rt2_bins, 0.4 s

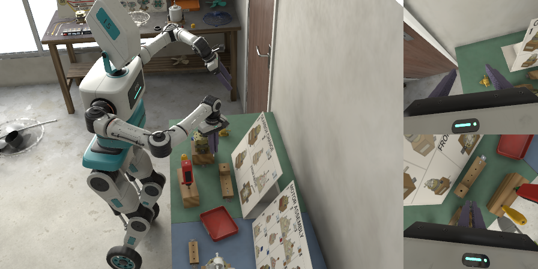R 508 -87 168, 1 -1 -100, -75 -67 0, 8. L 524 317 279, 53 8 -85, 16 -99 0, 90. Base. Camera 777 -1526 1456, -17 76 -63, 98 18 -4

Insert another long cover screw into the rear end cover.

0 84 182 148 128 129 176 255 128 128 128 128 128 128 75 128 128 128
